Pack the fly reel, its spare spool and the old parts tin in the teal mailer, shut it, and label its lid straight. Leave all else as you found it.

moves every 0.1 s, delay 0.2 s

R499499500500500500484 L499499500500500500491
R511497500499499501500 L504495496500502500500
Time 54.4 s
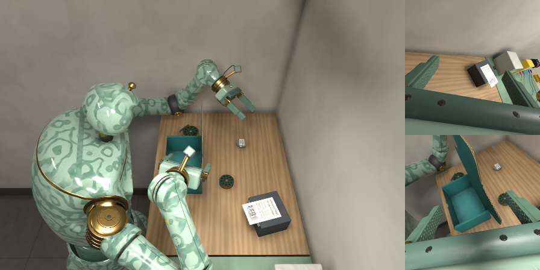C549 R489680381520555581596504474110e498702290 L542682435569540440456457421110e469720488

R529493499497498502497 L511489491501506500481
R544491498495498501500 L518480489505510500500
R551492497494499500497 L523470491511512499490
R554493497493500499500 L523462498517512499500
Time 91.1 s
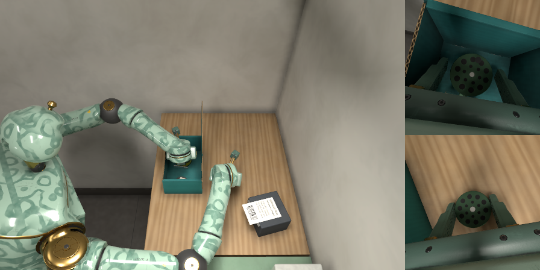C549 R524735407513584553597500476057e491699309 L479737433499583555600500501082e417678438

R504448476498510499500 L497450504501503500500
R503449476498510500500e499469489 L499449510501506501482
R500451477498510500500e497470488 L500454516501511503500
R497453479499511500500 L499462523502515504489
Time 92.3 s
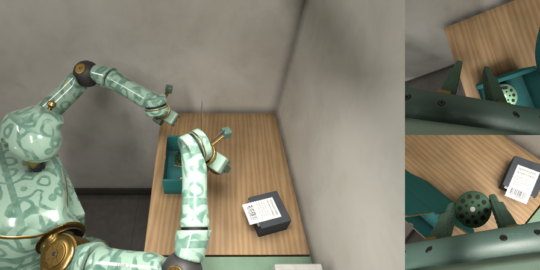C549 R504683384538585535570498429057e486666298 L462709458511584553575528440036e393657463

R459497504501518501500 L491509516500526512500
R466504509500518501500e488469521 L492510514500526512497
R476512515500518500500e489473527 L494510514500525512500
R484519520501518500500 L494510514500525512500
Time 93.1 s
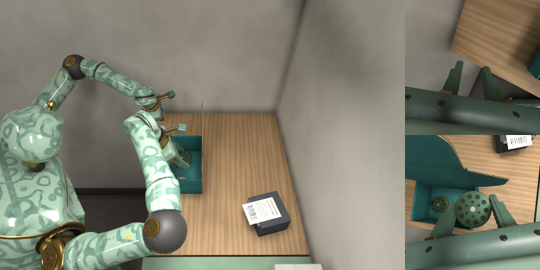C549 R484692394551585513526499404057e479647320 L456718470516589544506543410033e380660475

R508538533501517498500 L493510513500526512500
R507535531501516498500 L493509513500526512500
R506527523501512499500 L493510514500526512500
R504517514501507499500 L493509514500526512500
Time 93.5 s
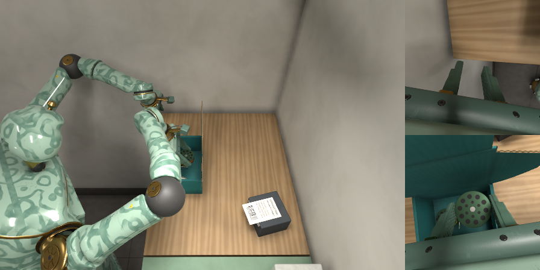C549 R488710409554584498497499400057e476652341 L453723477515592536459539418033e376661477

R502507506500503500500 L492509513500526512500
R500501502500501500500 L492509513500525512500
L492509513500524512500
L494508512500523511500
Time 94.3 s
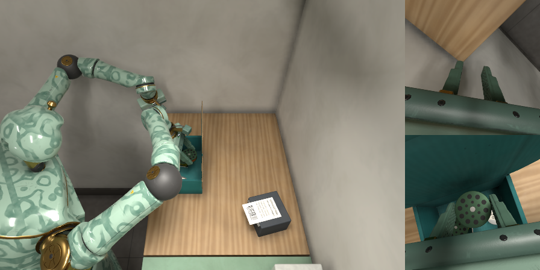C549 R489715414554584494490500400057e475655347 L448731487507595529409518462033e373664480

L499499500500500500500
hold
hold
R500504500
R501509500500499500500
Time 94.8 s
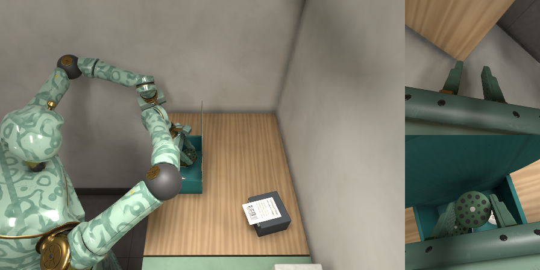C549 R489715413554584494490500400057e475655347 L447731488507596529409518463033e373664480

R502518499500498500500
R504525499501497500500
R504531499500497499500
R504532500500497499500
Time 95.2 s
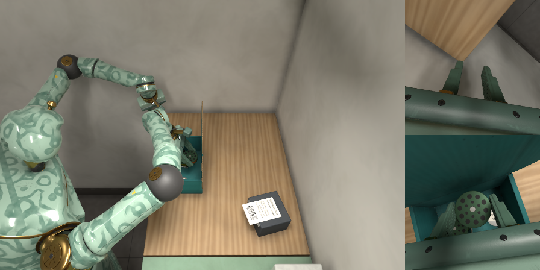C549 R490720413554584495492500400057e477660347 L447731488507596529409518463033e373664480

R503529500
R502526499501498500500
R501521499
R500518500500499500500
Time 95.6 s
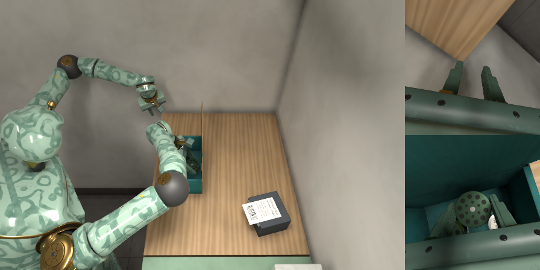C549 R492733414555584497496500400057e480668348 L447731488507596529409518463033e373664480

R500515500
R500513499
R500509499
R499505499500500500511
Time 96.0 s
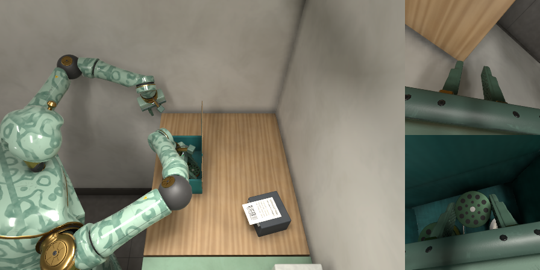C549 R492742414555584498497500400057e481672348 L447731488507596529409518463033e373664480

R499501500
hold
hold
hold
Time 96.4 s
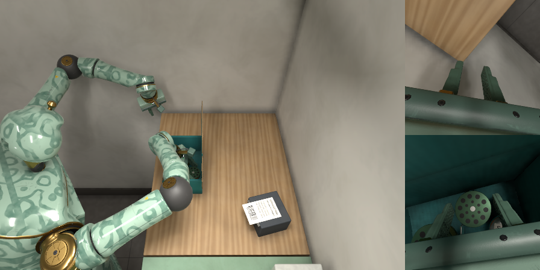C549 R492744414555584498497500400068e481673349 L447731488507596529409518463033e373664480

hold
R500495500 L502494494496500501500
R500490500 L505487488491501502500
R499480499 L507475479485502503500
R498472499 L507466473480502503500
R498463499 L503460473477503501500
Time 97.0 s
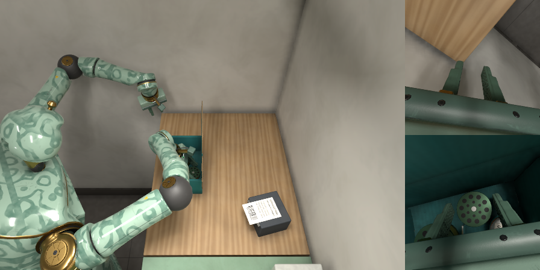C549 R492741414555584498497500400068e481671348 L449727484505598520408513462033e375662478

R495459499500500500495 L499460477477503498500
R489459493498497500500 L496467484482503497500
R483463486496494500486 L496477489488502497500
R478473478492490499500 L498489494
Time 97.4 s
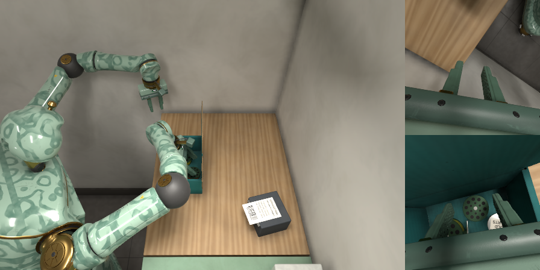C549 R489723412555584499499499400063e478661345 L450710474506599486406500465033e374660477

R477483475489486499495 L499496498498500500500
R482491480486483500500
R490495487483481500497 L500500500
R495497493481480500500
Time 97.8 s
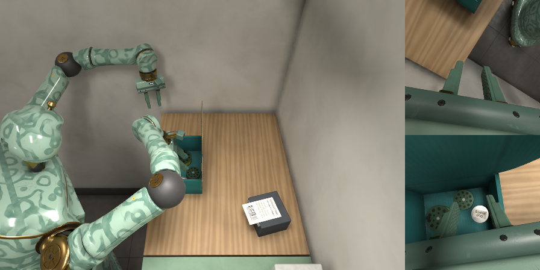C549 R481715403556582498518485403047e477653339 L449707472507598480406499466033e373659478

R497497496481479500497
R499497496482479500500
R499497496482479500496
R499497497482479500500
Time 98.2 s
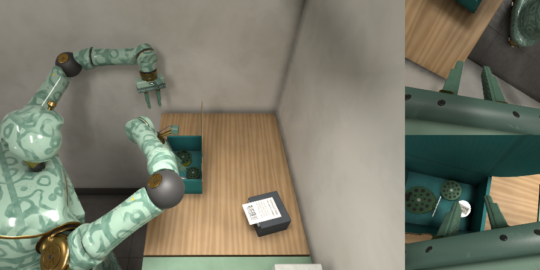C549 R480714401558581493542463417041e477654340 L449707472507598480406499466033e374660478

R498497497481479500500
R497496496481479500500
R496494495482479500497
R494493493482479500500
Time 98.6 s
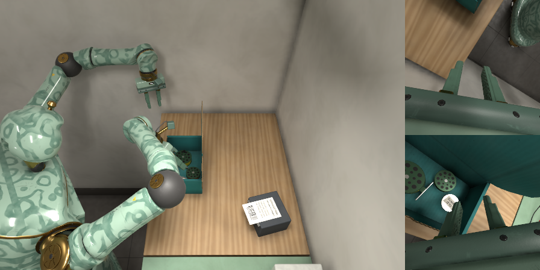C549 R479713400561578490566442452037e477655342 L449707472507598480406499465033e374660478

R492491491482480500500
R490490490482481500500
R489489489484482500500
R491491491488487500500
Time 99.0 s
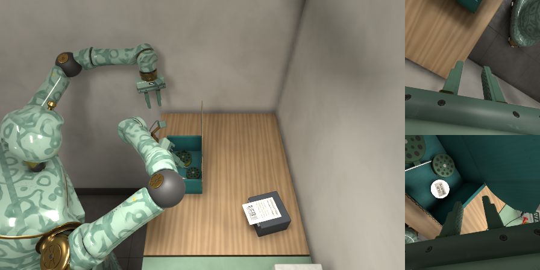C549 R477710397565575488574434485034e476653341 L449707472507598480406499465033e374660478

R494494494492492500500
R497497497496496500500
hold
hold
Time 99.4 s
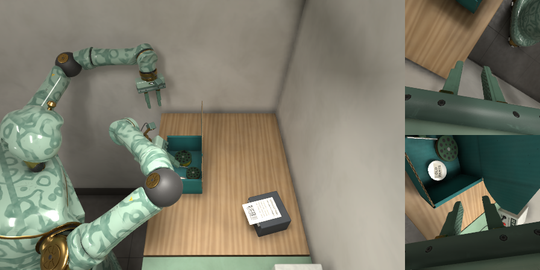C549 R474707394567573488574434509034e475651340 L449707472507598480406499465033e374660478

hold
R499498500e497495500 L499497499
R499493499e494488498 L499493499500500499500e498496499
R498487499e491482497 L498486499e498491497
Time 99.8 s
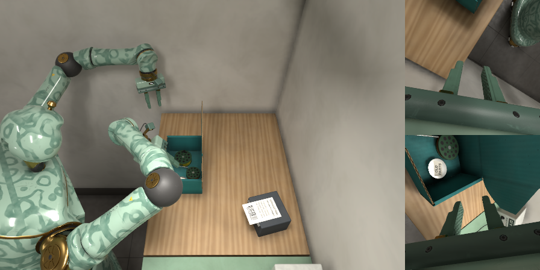C549 R474706394567573488574434509034e475650340 L449706472507598480406499466033e374659478

R498481499e490478496 L498480499e499487495
R498476499e490475495 L499476498501500500500e500482493
R499472498e489473494 L499472499e501478491
R499475499e491476495 L499475499e501479491
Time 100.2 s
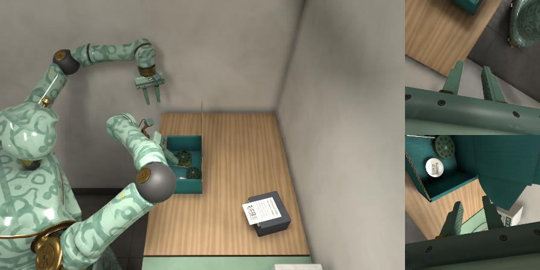C549 R473699394567573488574434509034e471641338 L449699472507598481406500465033e373654476

R500477499e492478496 L500477500e500479491
R500477500e493478496 L500477500e501478491
R499477499e493478496 L499476499e500478491
R499477499501500499500e493479497 L499477499e501478491
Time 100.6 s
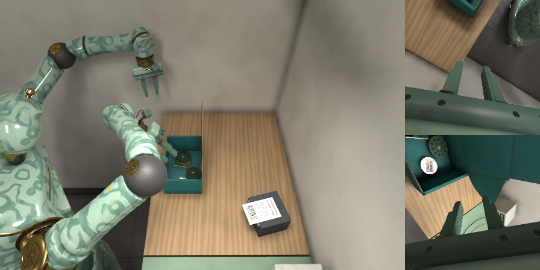C549 R473687393567573488574434509034e467631336 L449687472507598481406500465033e374644471

R500477499e493479496 L500477500e501478490
R500478500500500500500e494480497 L500478500e502480491
R500479500e494481498 L500479500e502480491
R500479500e495481498 L500479500e502480491
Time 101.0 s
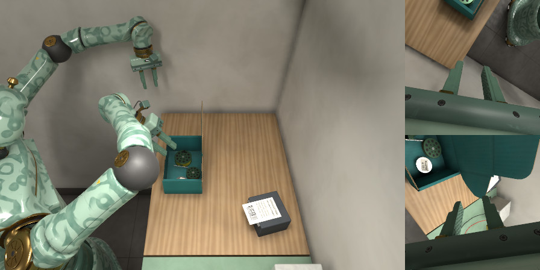C549 R473679393567573488574433509034e464622335 L449679472507598481406500465033e374635467

R499478499e495480497 L500479500e502480491
R499478499e495480497 L500478500e502479490
R500478500e494480498 L500478500e503480490
R500480500e495481498 L500478500e504481490
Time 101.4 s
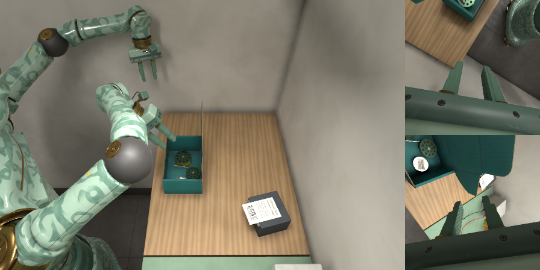C549 R473669393567573488574433509034e462613334 L449670472507598481406500465033e376627463

R500480500e495481498 L500480500e504482490
R500482500e496483499 L500482500e504484491
R500487500500500501500e498486500 L500487500500500500500e504487493
R500493500e499491501 Le503491496
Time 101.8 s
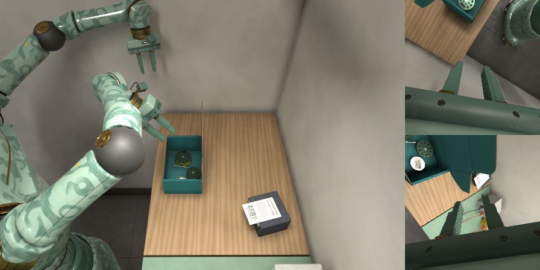C549 R473661393567573488574433509034e460605333 L449661472507598481406500465033e377619459

R501498500
L500500500
L501498500500500500500
hold
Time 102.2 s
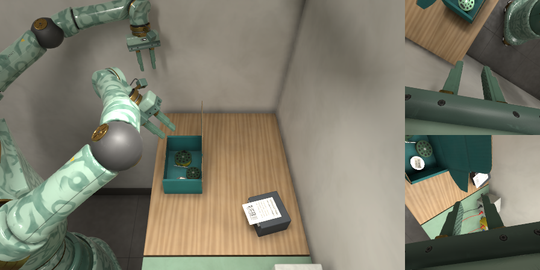C549 R474660394566574488575434509034e460603333 L449660472507598481406500465033e378617458

L499498499
B501499497
R499499500 B504498485
B509496468
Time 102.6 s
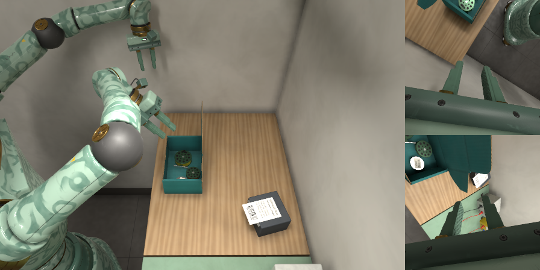C549 R474660393567574488575434509034e460603333 L450660472507598481406500466033e379617458

B514493451
B517491440
B518490434
B518490433
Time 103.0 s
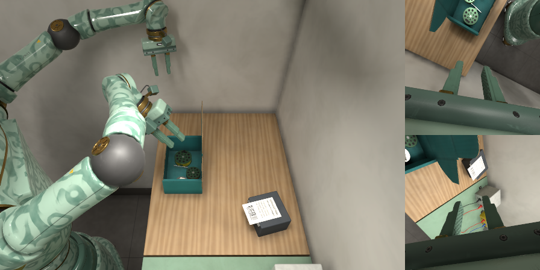C549 R485660378564574479575434499034e463603320 L471660459504598480402500478033e399617454

B517490439
B514492450
B510495465
B505498483
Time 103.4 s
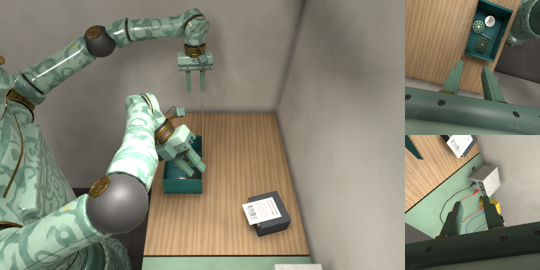C549 R499660352559574468574434485034e465603300 L500660434500598480400499497033e426617444

hold
hold
R499499500499500500500
hold
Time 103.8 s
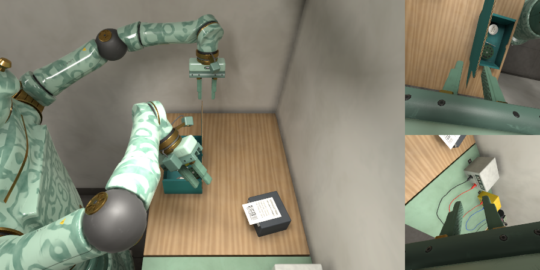C549 R499660350559574467573434484034e465603297 L502660432500598479400500499033e430617442

hold
hold
hold
Re503505499
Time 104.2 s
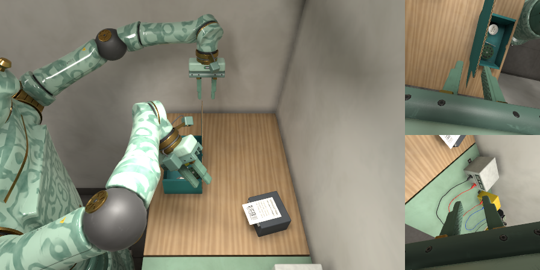C549 R499660350559574466573434484034e465603298 L502660432500598479400500499033e430617442

Re509516497
Re513525496
Re513528497
Re511526498
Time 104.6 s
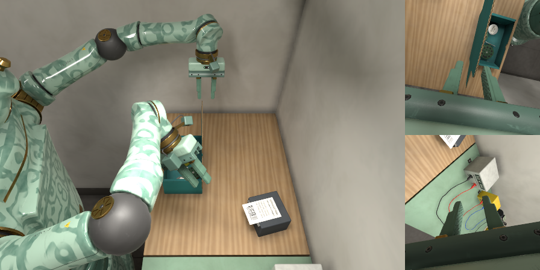C549 R499660350559574466574434484034e469609297 L502660432500598479400500499033e430617442

R500500500e509524500
Re508523500
hold
hold
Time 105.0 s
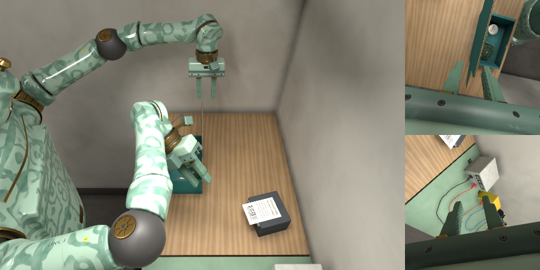C549 R499660350558574466574434484034e473620296 L502660432500598479400500499033e430617442

hold
hold
R501511512505496508500 L497499513500501498500
R503524523511491516500e509540500 L494501526501501497500
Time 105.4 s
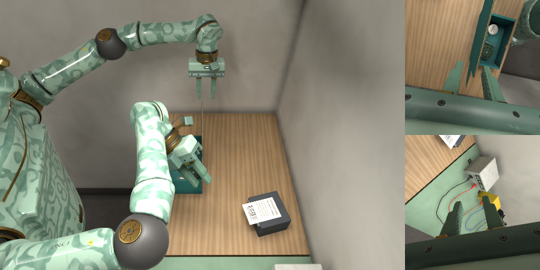C549 R499660350558574466574434484034e473621296 L502660432500598479400500499033e430617442

R505533528514489519500e508547499 L491512537502500497500
R505534528515488519500e505546500 L489524539503499498500
R504534528515488520500e501549503 L490534537503498499500
R502535529516488520500e498550508 L491542531502498501500
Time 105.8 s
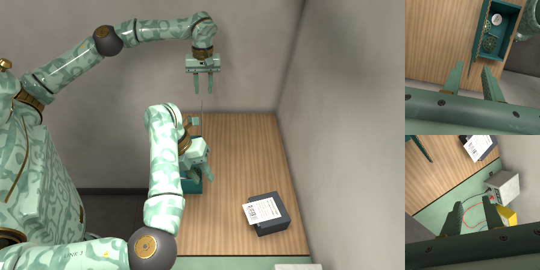C549 R501672361540591488590458486034e476638296 L499665446504598482400504499033e425619452

R499535533516489520500e494548514 L497547523500500502500
R495534535515490520500e490545521 L502547516497501502500
R492527530512492516500e489535521 L504537509497501502500
R492519522508494511500e491521516 L503524504498502502500
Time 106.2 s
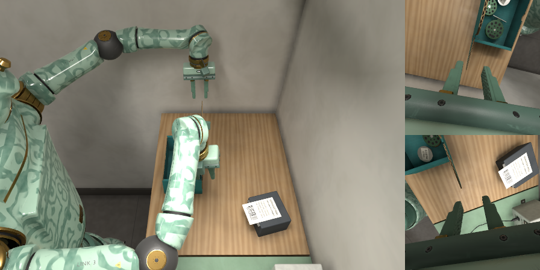C549 R501686374511599513599489496034e474658302 L498684456502598481400502498033e425629456

R495509512504497506500 L501510500499501501500
R498502504502499502500 L500503500
R499499501
hold
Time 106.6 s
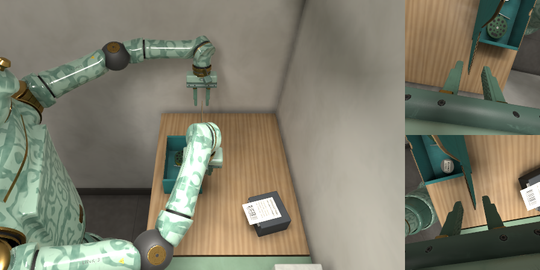C549 R499691381500598520600500501034e471663307 L499691457500598479400500499033e428634453

hold
hold
L500499499
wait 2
L500499500
hold
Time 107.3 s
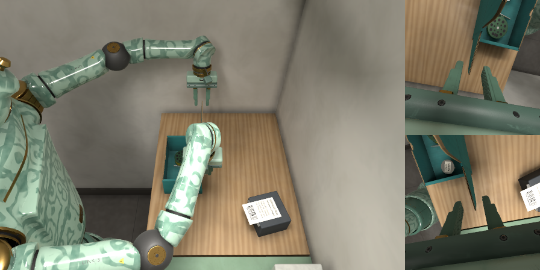C549 R499691381500598521600500501034e471663307 L499691457500598479400500499033e428634452

hold
Re502496497
Re504490494
Re506485492
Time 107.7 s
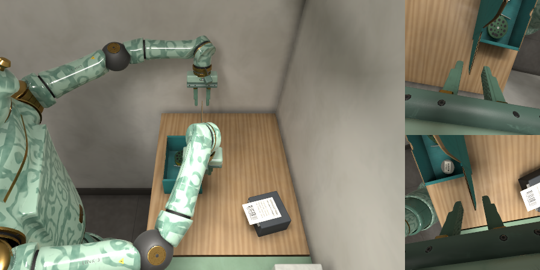C549 R499691381500598521600500501034e472663306 L499691457500598479400500499033e428634452

Re505484493
hold
hold
hold
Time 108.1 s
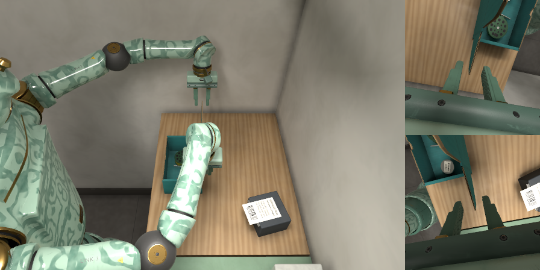C549 R499691381500598520600500501034e473657304 L499691457500598479400500499033e428634452

hold
R499502500500500500497 L499502499
R499505502500500500492 L499506498500501500493
R499511504 L499512496
R499516506500500500494 L499517494500500499493
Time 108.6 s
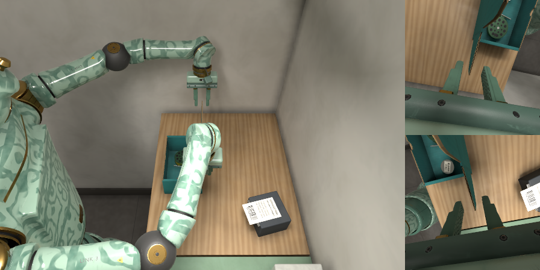C549 R499692381500598521600500501026e473658304 L499693457500598479400500500026e428634452

R499518506 L499520494500500499500
R498517506 L499519494
R498512504 L499514495
R499508502501500499480 L500508497500500500480
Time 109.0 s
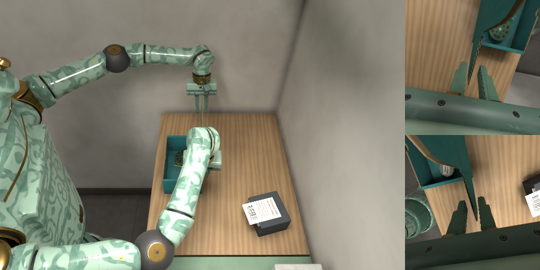C549 R498699384500598520600500501020e472662306 L499700454500598479400500500020e427638454

L500504498
R499502500500501500500 L499502498
R498502500500504501500 L498502499500496500500
R496502501500509500500 L496502498500491500500
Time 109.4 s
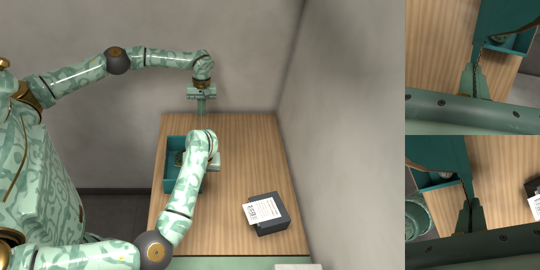C549 R498701384501598521600499500003e471663307 L499702454501598479400501500002e427639454

R493502501500516500500 L492502498500484500500
R490501502500523500500 L490502497499478501500
R489501504500527501500 L489502496499473501500
R489501505500529501500 L488503494499471501500
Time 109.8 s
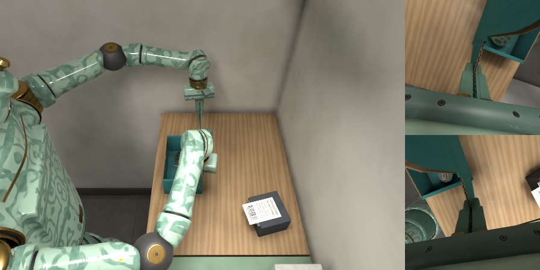C549 R495701385507598521596499473003e472663305 L496702454507598481404501474002e421638461

R489501506500530501500 L488503493499471501500
R489501507500530501500 L489503492499471501500
R490501508500529501500 L490503491499471501500
R491500510499529501500 L490503490499471501500
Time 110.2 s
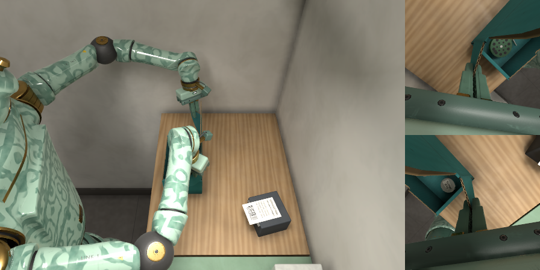C549 R491701387514597518580499440003e472661306 L492702452514598484420501440002e413637468

R492500511499529501500 L491503489499471501500
R493500511500529501500 L492502488499471501500
R494500512500529500500 L494502487500471501500
R496500512500529500500 L495502487500472501500
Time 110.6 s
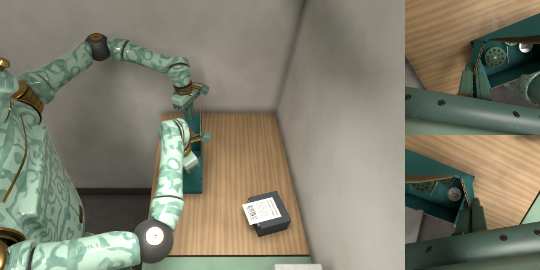C549 R488701390519598510547500412003e471657312 L489702448520597490453501412002e408637471

R497500512500527500500 L496502487499473501500
R498499512500525500500 L497502488499475501500
R498499510500519500500 L498502490500481501500
R498500507500512500500 L498502493500488501500
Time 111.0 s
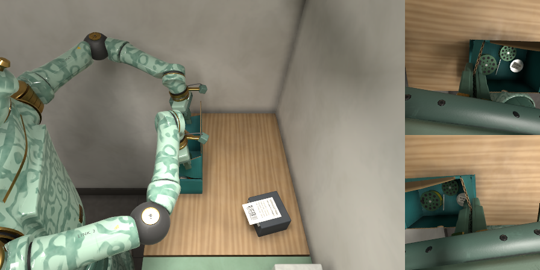C549 R487701395522598501504500400003e469653321 L487702443523597499496500400002e408636471

R496501504500505497500 L496504496500494498500
R494502502500501493500 L494506497500498495500
R490505502500499487500 L490509498500501489500
R487508502500499482500 L486512499500501483500
